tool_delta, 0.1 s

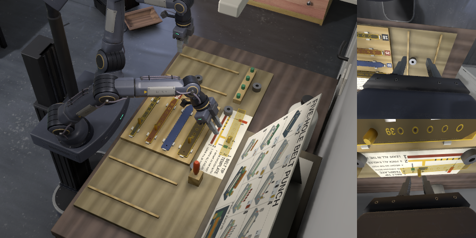R 164 1424 1145, 49 84 -22, 39 1 92, 30. L 28 1330 1536, 0 100 0, 43 0 90, 52. Base. Camera 1524, 0 77 64, 100 -1 0

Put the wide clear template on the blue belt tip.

R471508530499497500500 L500500500 B500500500
